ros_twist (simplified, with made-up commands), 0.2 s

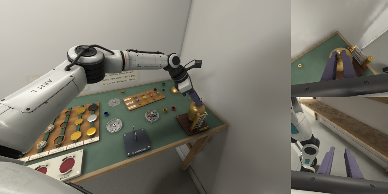R 244 -161 702, 13 88 -46, 99 -14 0, 30. L 609 -83 1005, 12 -65 -75, -98 -18 0, 15. Base. Camera 150 31 1360, 72 28 -64, 36 -93 0

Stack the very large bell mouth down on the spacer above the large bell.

right_twist: {linear: {x: 0.000, y: 0.000, z: 0.000}, angular: {x: 0.00, y: 0.00, z: 0.00}}
right_gripper: {position: 0.030}
left_twist: {linear: {x: 0.001, y: -0.002, z: -0.005}, angular: {x: 0.00, y: 0.00, z: 0.00}}
left_gripper: {position: 0.026}
cmd_vel: {linear: {x: 0.000, y: 0.000}, angular: {z: 0.00}}
